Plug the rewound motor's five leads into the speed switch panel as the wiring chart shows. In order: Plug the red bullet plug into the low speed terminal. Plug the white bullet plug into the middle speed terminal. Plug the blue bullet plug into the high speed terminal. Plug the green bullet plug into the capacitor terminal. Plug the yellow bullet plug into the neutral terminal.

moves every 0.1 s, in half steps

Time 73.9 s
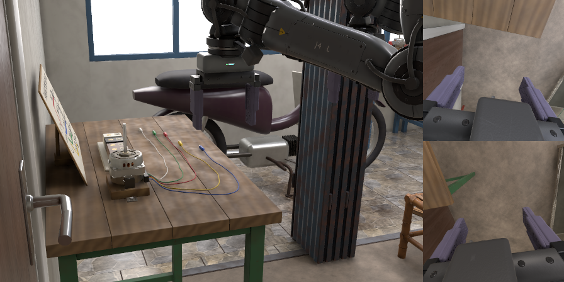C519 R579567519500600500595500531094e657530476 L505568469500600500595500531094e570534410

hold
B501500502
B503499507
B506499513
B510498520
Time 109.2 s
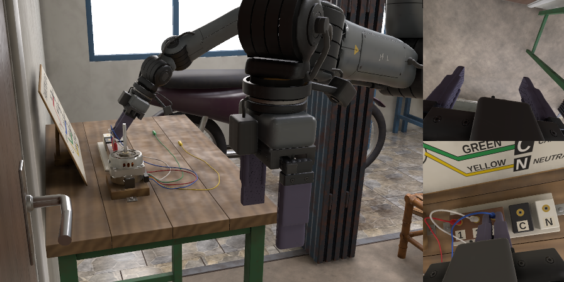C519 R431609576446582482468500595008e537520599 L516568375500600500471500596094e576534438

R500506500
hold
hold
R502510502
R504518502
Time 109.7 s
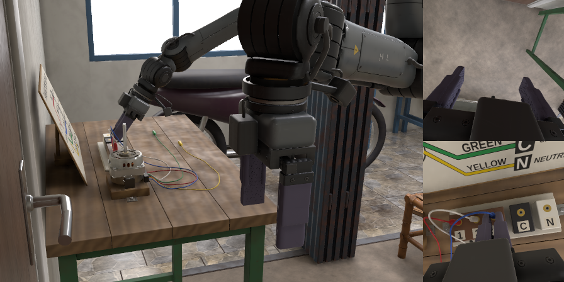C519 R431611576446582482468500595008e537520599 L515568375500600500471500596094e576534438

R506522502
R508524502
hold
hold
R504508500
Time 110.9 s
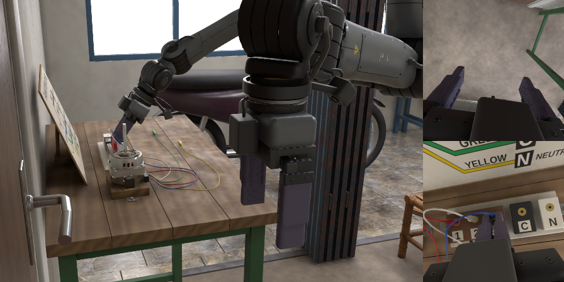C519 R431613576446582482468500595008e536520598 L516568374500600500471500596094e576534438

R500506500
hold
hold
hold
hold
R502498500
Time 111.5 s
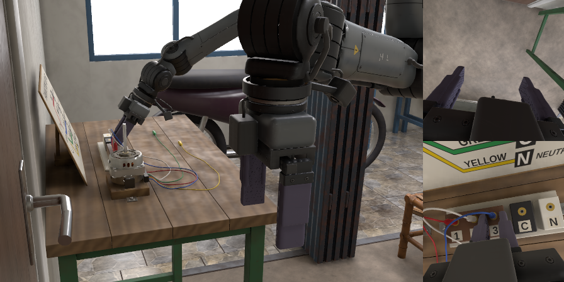C519 R431613576446582482468500595020e536521598 L516568375500600500471500596094e576534438

R508488504
R516478510502500500500
R521466525512490494500
R527458535524480487507
R527460547537472481500
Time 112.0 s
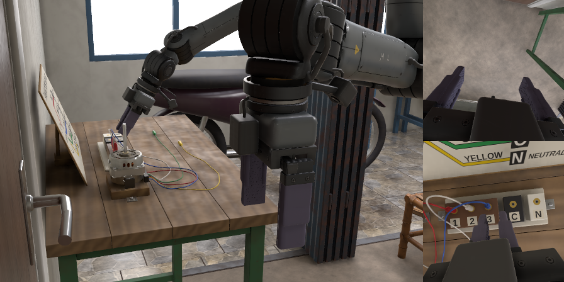C519 R436606581451586486461493592020e539515605 L516568374500600500471500596094e576534438

R526466553543466477500
R522474557545464475500
R520480559545464475500
R520486557545466475500
R520490557545466475500
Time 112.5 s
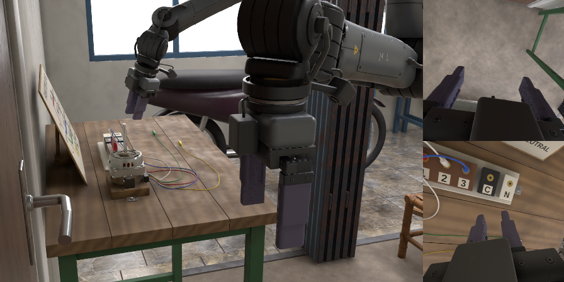C519 R442599596472595513430471566027e528504617 L515568375500600500471500596094e576534438

R518496557545464475500
R516500559545464475500
R516504557545466477500
R518508557545466477500
R518512555545466475500
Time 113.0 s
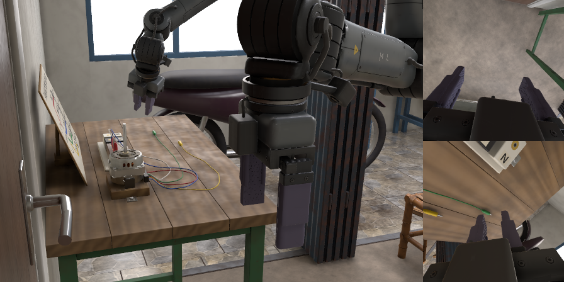C519 R447599612483587545408470524027e517499621 L516568375500600500471500596094e576534438

R516516553545466475500
R516522551545464477500
R518528551543466477500
R517534547541468477500
R515538534537470481500
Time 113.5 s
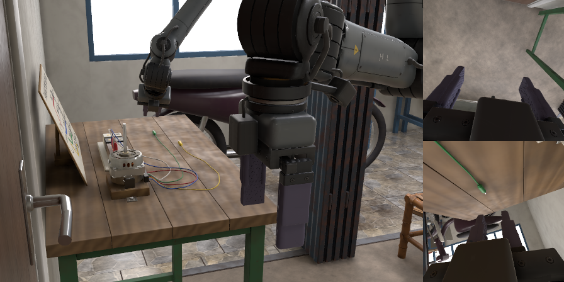C519 R451606627481566572402490483027e504498618 L516568375500600500471500596094e576534438

R509538522526478487500
R508534512516488491500
R504520504
hold
hold
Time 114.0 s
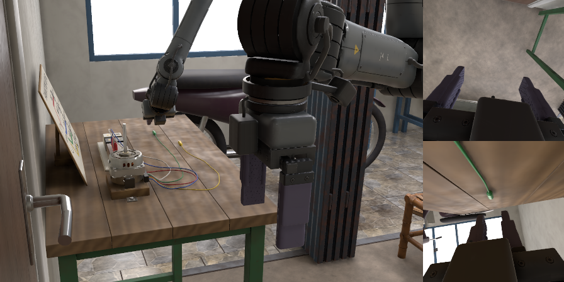C519 R453613630477557579404500472027e499502613 L516568374500600500471500596094e576534438

hold
hold
hold
R500516502500502500492
R498530504500504500500
R498534500500504500500
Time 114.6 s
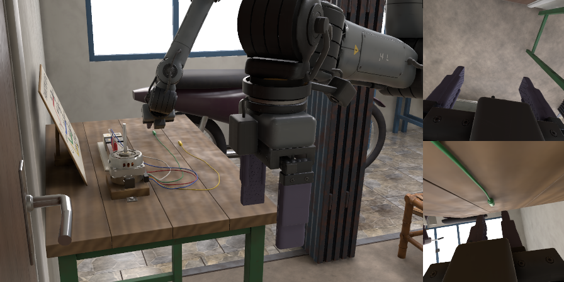C519 R452617631479557579404500474027e499505611 L516568374500600500471500596094e576534438

R500532500
R500526500
R500516500
R500508500
hold
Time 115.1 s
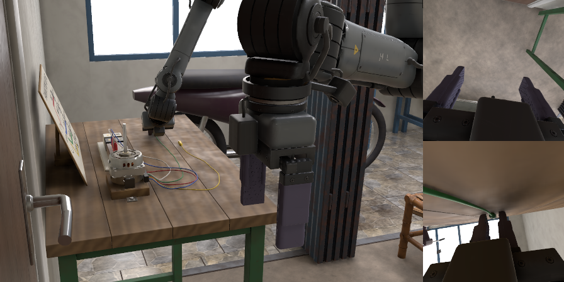C519 R452622631479557579403500474019e498509606 L515568375500600500471500596094e576534438

hold
R500500500500500500481
hold
hold
hold
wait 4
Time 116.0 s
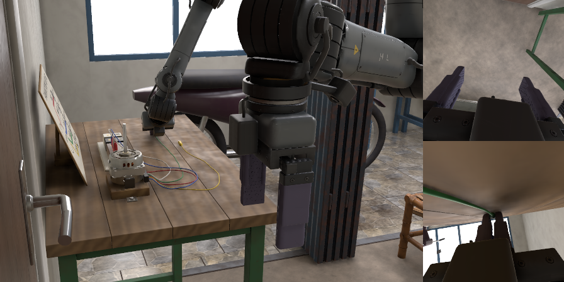C519 R452622630479557579403500474008e498509606 L516568375500600500471500596094e576534438

R500484498496504502500
R498464494492508504500
R488450486480516511500
R481444473467526519500
R475444465459532523500
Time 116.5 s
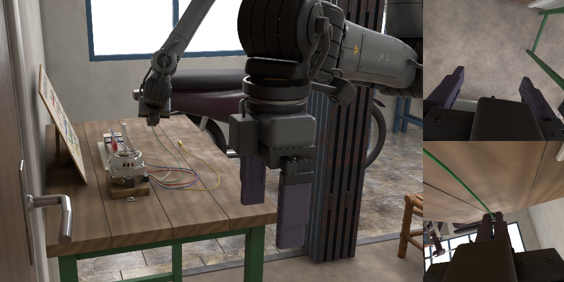C519 R450612627483567572401489487008e504502615 L516568375500600500471500596094e576534438

R471448461453536525500
R469454459453538527500
R469462459453538527500e536498509
R469468457453536525500e532502505
R469472457453536525500
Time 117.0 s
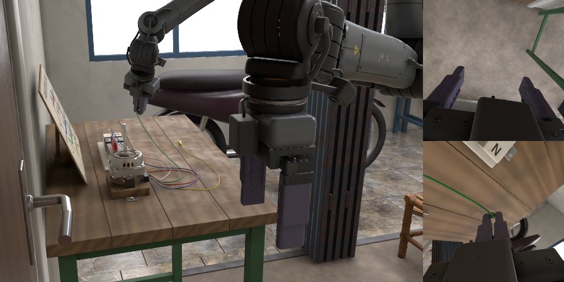C519 R442600615484589542410470530008e515500619 L515568375500600500471500596094e576534438

R471480455453538527500
R473484455453536527500
R473486455453536527500
R471490455453536527500
R473498453453536525500
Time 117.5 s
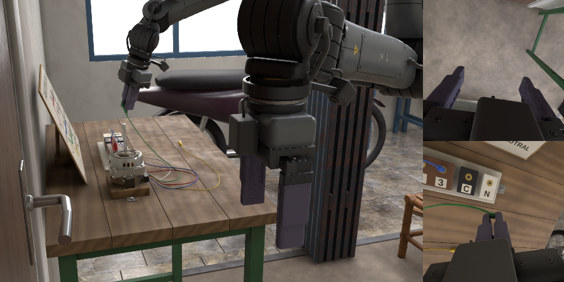C519 R436596604471595511433472569008e526504617 L515568375500600500471500596094e576534438

R475504453453536525500
R475514453455536527500
R477522455457534527500
R481530461467526519500
R485536472482514511500
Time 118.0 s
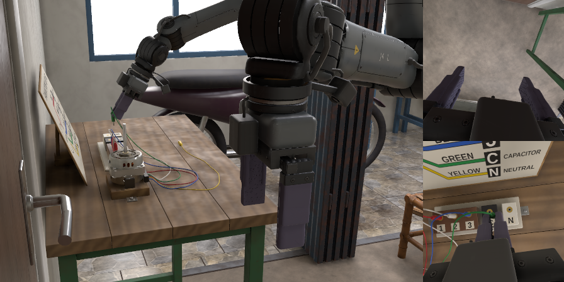C519 R429600591448584484466497594008e536515605 L516568374500600500471500596094e576534438

R491534482
R498528492498502500500
R500514498
R500504500
hold
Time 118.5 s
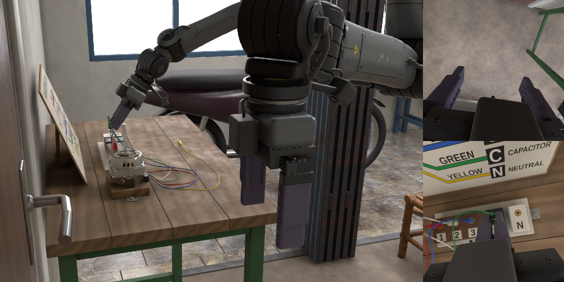C519 R427606588446582482469500595008e535518602 L516568375500600500471500596094e576534438

hold
R500506500
R500512500
R500514500
R500512500
R498512498
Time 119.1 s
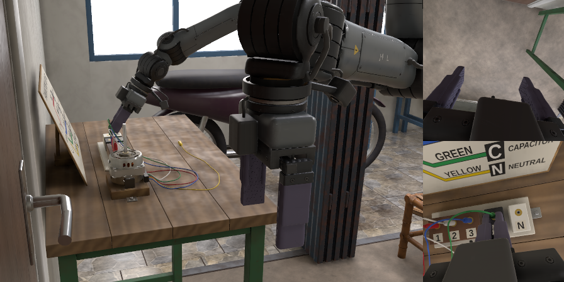C519 R427608588446582482469500595008e534519601 L516568375500600500471500596094e576534438

R500510498
R500506500
hold
R502504500
hold
hold
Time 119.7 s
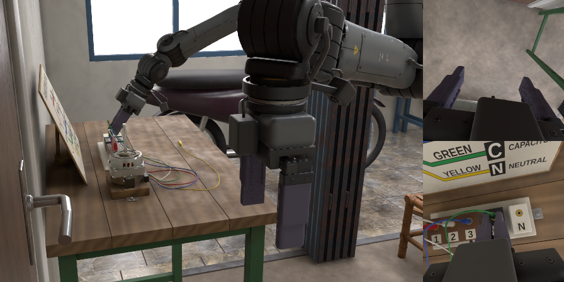C519 R427610588446582482469500595008e533519600 L515568375500600500471500596094e576534438

R504512500
R506520500
R508524500
R510526500
hold
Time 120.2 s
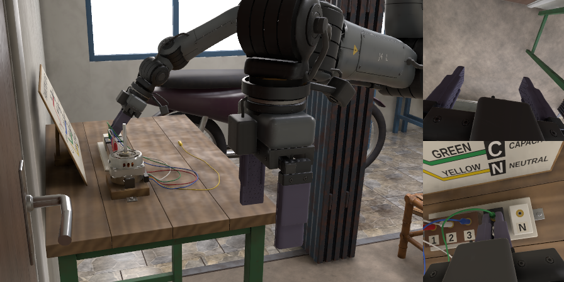C519 R427611588444581481468500595008e533520599 L515568375500600500471500596094e576534438

hold
R508516500
R504508500
R504506500
R502504500
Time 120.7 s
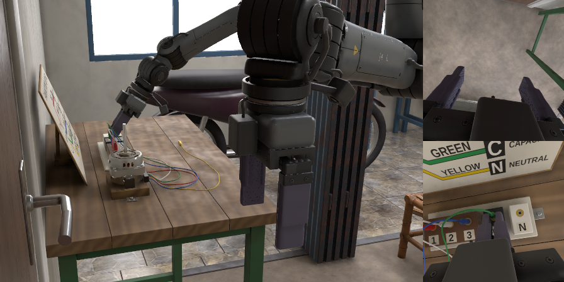C519 R427611588445582482469500595008e533520600 L515568375500600500471500596094e576534438

hold
hold
R500500500500500500500
hold
hold
hold
R500500500500500500510
R500500500500500500508
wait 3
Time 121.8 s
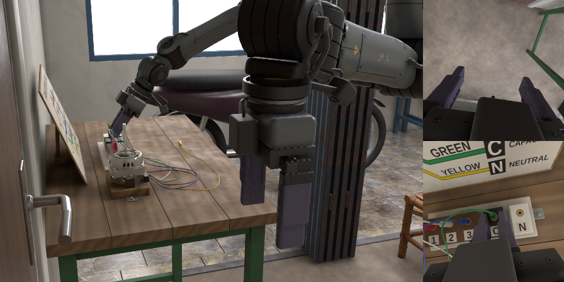C519 R427611588445582482469500595016e533520600 L516568375500600500471500596094e576534438

hold
R500492500
R496470498
R494462500
R496478500
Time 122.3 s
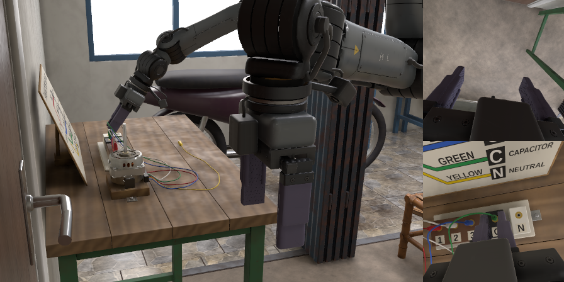C519 R426607588445582482469500595016e534519601 L516568374500600500471500596094e576534438

R500494500500500498500
hold
R498500500500500500484
hold
R500500500
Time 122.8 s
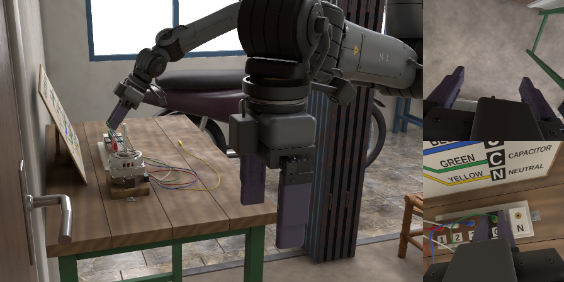C519 R426605588446582482469500595016e534519601 L516568375500600500471500596094e576534438

hold
hold
hold
R500504500
R500512500
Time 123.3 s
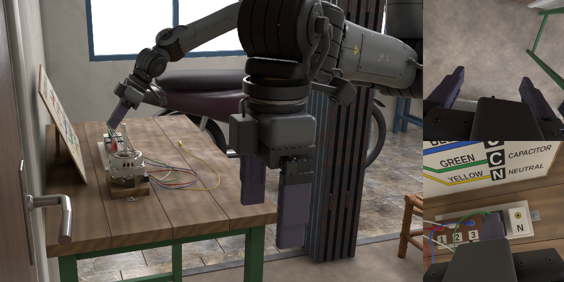C519 R426606588446582482469500595000e534519601 L516568375500600500471500596094e576534438

R502520500
R508528498
R512532498
R514538496
R514534496
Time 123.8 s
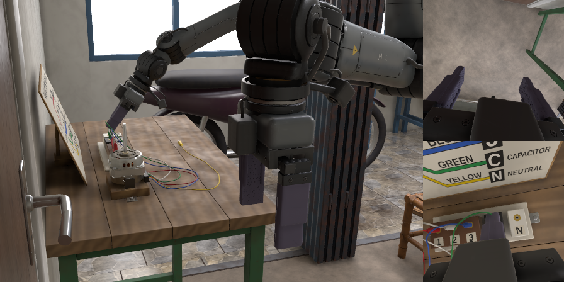C519 R425607588443580481468500595000e534519601 L515568375500600500471500596094e576534438

R512522496
R504504494
R502502496502500496500
hold
hold
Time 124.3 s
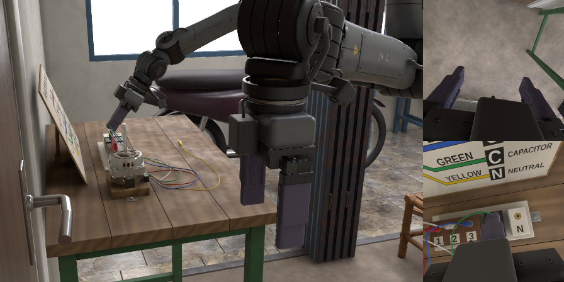C519 R426607588445582482469499595000e533519601 L515568375500600500471500596094e576534438

hold
R504504498500500498516
hold
hold
hold
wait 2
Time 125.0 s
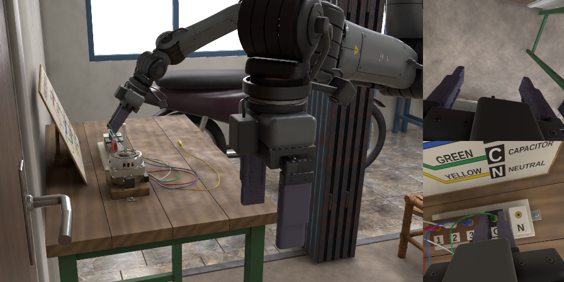C519 R426608588446582482469500595016e533519601 L516568374500600500471500596094e576534438

R502496500500500500504
R512484504
R526472509506494496500
R542462515520484489500
R551458518535472481507
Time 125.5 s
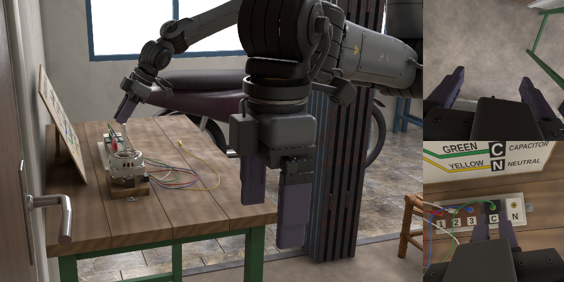C519 R433601590452587487461492592026e537515605 L516568375500600500471500596094e576534438

R557466520543466475500
R557476520547462473500
R557484518549462472500
R555492518551462472500
R555498520551462472500
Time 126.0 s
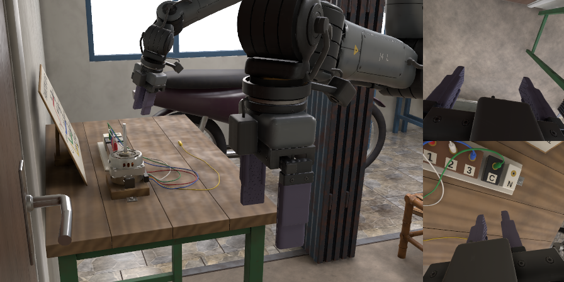C519 R449596595475595517427470562027e533504617 L515568375500600500471500596094e576534438

R553504518549462472500
R553508518549462474500
R551512518549462474500
R551518518549462472500
R551524518547462471500
